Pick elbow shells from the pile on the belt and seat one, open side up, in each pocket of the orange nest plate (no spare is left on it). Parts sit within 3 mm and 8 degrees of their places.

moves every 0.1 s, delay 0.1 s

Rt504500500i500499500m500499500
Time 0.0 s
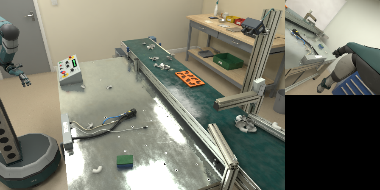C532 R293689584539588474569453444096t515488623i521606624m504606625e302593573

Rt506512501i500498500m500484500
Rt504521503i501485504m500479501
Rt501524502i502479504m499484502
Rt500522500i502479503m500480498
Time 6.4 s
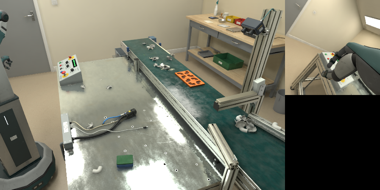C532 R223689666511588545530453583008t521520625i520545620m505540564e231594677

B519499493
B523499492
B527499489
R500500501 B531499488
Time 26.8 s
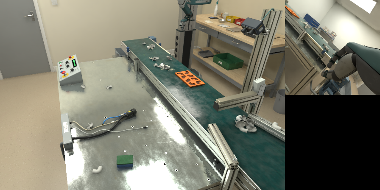C532 R623690946468588466433453442008t521520625i520545620m505540564e610593943

B577500487
B578500485
B579500485
B579500484
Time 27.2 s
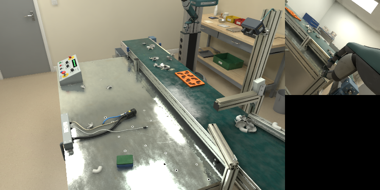C532 R632690917467588467431453444008t521520625i520545620m505540564e618593915

B577499484
B576499485
B575499487
B573500488
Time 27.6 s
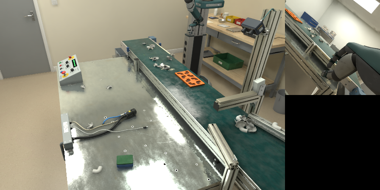C532 R639690888466588468429453447008t521520625i520545620m505540564e625593887

B571500487
B569499487
B564499487
B561500490
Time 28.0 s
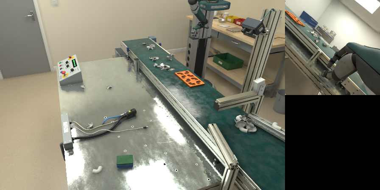C532 R644690862464588470427454450008t521520625i520545620m505540564e631593860

B558500491
B553500490
B549499490
B544500491
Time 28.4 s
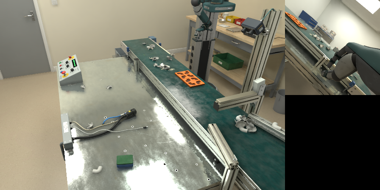C532 R648690841464588471426454451008t521520625i520545620m505540564e635593839

B539500493
B533500495
B528500494
B523500496
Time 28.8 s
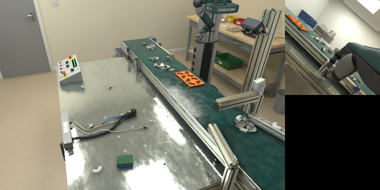C532 R650690826463588471425454453008t521520625i520545620m505540564e637593824

B517500497
B511500498
hold
B503500495
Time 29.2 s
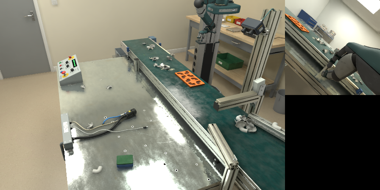C532 R651690821463588472425454454008t521520625i520545620m505540564e638593817

B506500486
B511500472
B516499459
R500500499 B520499446
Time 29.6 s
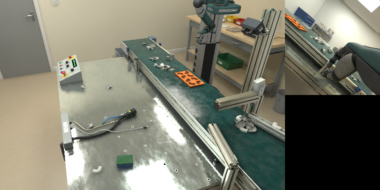C532 R648690821461588474422453458008t521520625i520545620m505540564e636593817

B524499437
R499500501 B527498429
B530498423
B531498421
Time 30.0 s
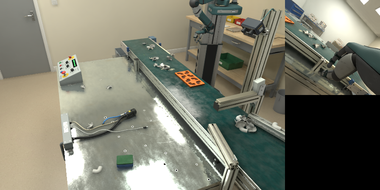C532 R640689822457588481416453473008t521520625i520545620m505540564e627593821

R500500500500500500500 B531498420
B530498420
B529498424
B527498431
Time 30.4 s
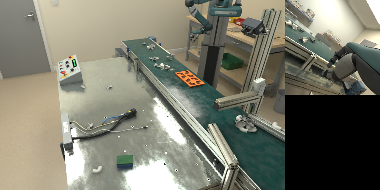C532 R629690826454588492412453493008t521520625i520545620m505540564e617594827

B524498439
B520499449
B516499461
B511499474
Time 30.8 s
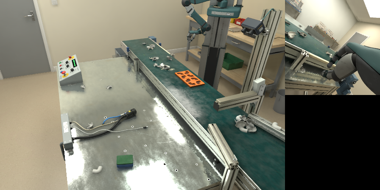C532 R623690830453588499412454508008t521520625i520545620m505540564e610594834

B505499486
R500500499
hold
hold
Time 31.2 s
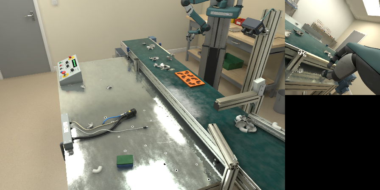C532 R621690831453588501412453511008t521520625i520545620m505540564e609594836

hold
R493501495502497498500
R485502491504493496500
R475503484508488493500
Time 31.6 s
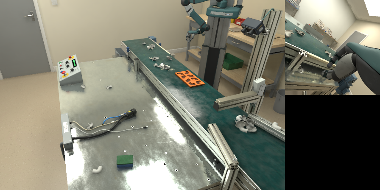C532 R620690829455589501411455507008t521520625i520545620m505540564e608592835

R468503476510484490500
R465501470512482489500
R466498467512481490500
R470494464512480490500
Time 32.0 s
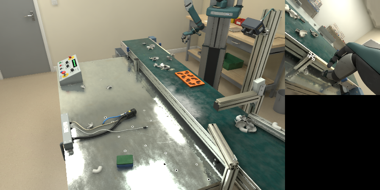C532 R607691820466594506407467481008t521520625i520545620m505540564e607576824

R472491461512480490500
R475488459512479491500
R478486457513479491500
R481484455512479492500
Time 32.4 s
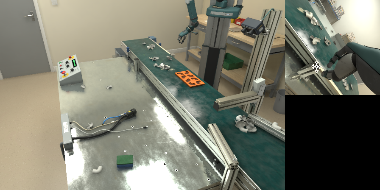C532 R596688804475596515415485450008t521520625i520545620m505540564e612557811

R484481453512478492500
R487479450512478492500
R490477449512478493500
R493474447512477493500
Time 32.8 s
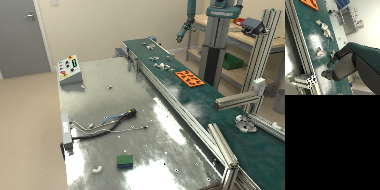C532 R590680786479594525434505425008t521520625i520545620m505540564e622541800

R497472447512477493500
R500469446512477494500
R503467446511477494500
R507464445511476494500
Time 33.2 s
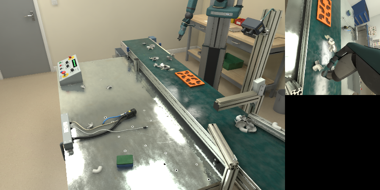C532 R588668765476591534463524410008t521520625i520545620m505540564e633531792

R511462446511476495500
R515459447511476495500
R518457448511476495500
R521455451511477495500
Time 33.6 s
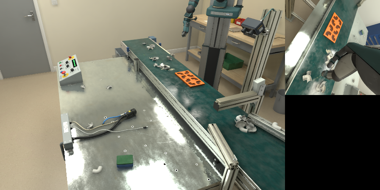C532 R592651744470587539497540408008t521520625i520545620m505540564e644524786

R524455454510477495500
R526454458510478496500
R527455462509479496500
R523463471507484497500
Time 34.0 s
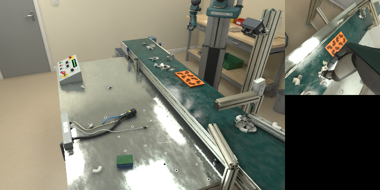C532 R602632725461583540529552420008t521520625i520545620m505540564e654520782

R516475481505489498500
R508487491
R502496497501498499500
hold
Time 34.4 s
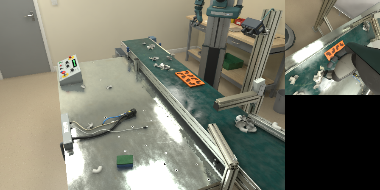C532 R608622718458582539541555427008t521520625i520545620m505540564e658519780

hold
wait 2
R500501500
R500504500e500504500
R500509500e500509500
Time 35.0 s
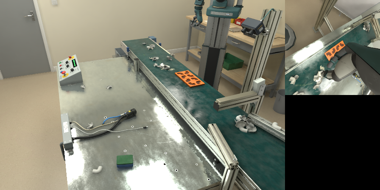C532 R608623718458582539541555428008t521520625i520545620m505540564e658519780

R500514500e500514500
R500517500e500518500
R500521500e500521500
R500526500e499523499
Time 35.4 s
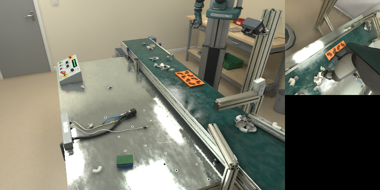C532 R608628718458582539541555428008t521520625i520545620m505540564e658524780

R500527500e499523498
R500524500e499522499
R500521500e500521500
R500519501e501520501
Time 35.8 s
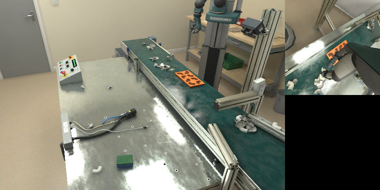C532 R608639718458582539541556428008t521520625i520545620m505540564e658534779

R500520501e500521501
R500521500e500522500
R500523500e500523500
R500523500e500523500
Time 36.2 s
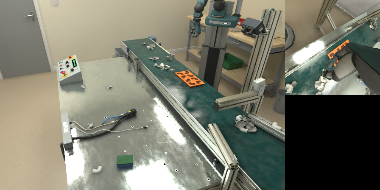C532 R608647718458582539541555428008t521520625i520545620m505540564e658543779

R500522500e500522500
R500520500e500521500
R500521500e500521500
R500521500e500521500
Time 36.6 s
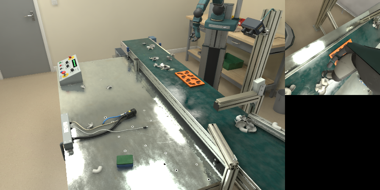C532 R608657718458582539541555428008t521520625i520545620m505540564e658552779

R500520500e500521500
R500521500e500521500
R500522500e500522500
R500522500e500522500
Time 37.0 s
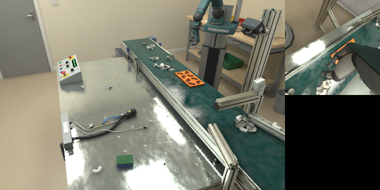C532 R608665718458582539541555428008t521520625i520545620m505540564e658560779

R500521500e500522500
R500522500e500522500
R500521500e500522500
R500522500e500522500
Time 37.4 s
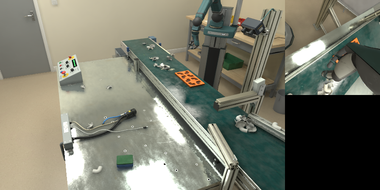C532 R608674718458582539541555428008t521520625i520545620m505540564e658570779

R500521500e500522500
R500522501e500522500
R500520500e500521500
R500518500e501520501
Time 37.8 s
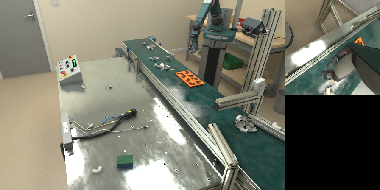C532 R608683718458582539541555428008t521520625i520545620m505540564e658579779

R500513500e501517502
R500508500e501511501
hold
hold
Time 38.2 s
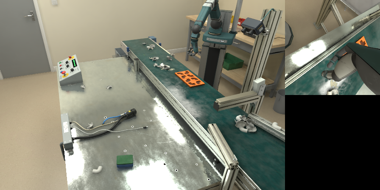C532 R608689718458582539541555428008t521520625i520545620m505540564e658586780

B500500500
B504500500
B515500499
B531500501
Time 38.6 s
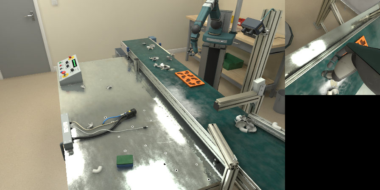C532 R606689719458582539541555427008t521520625i520545620m505540564e658586780

B545501507
B555502510
B560502508
B560502506
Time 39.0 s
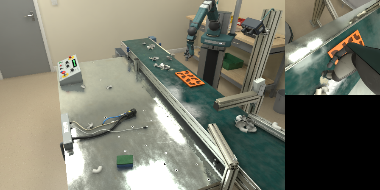C532 R595689703459582540540555427008t521520625i520545620m505540564e649586766

B555502504
R500500501 B546502504
B533502503
B517502502
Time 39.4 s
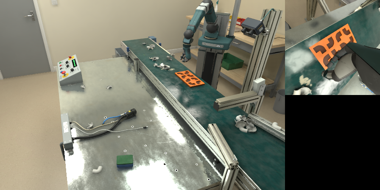C532 R585690684459582540540556427008t521520625i520545620m505540564e638586746

hold
hold
hold
hold
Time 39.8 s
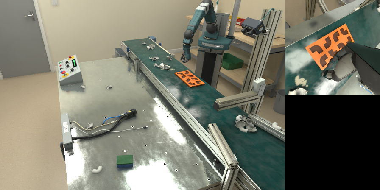C532 R585689681459582540540555427008t521520625i520545620m505540564e636586742

hold
hold
hold
hold
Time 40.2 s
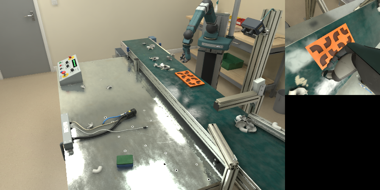C532 R584689682459582540540555427008t521520625i520545620m505540564e636586742

R497500511501496501500 B500500500
R494500524501491501500
R489499541502486502500
R485500555503482503500
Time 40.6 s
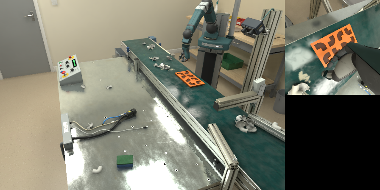C532 R582689688455581537545557431008t521520625i520545620m505540564e636584744

R483500563503479504500
R482500566503479504500
R481499567504480503500
R480499567505481503500
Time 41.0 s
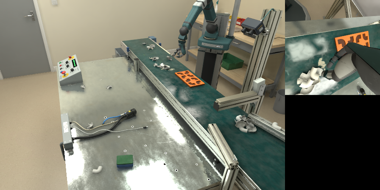C532 R575689713441577525559562449008t521520625i520545620m505540564e637576757

R479500567505482502500
R479500567505483502500
R480500567504484502500
R481500564504485502500
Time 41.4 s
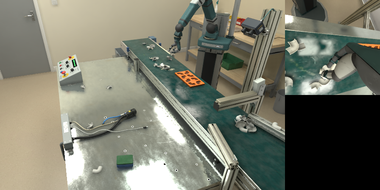C532 R566689739433573513568567470008t521520625i520545620m505540564e637571769

R484499552503488502500
R488500537503492501500
R493500519
R497500508
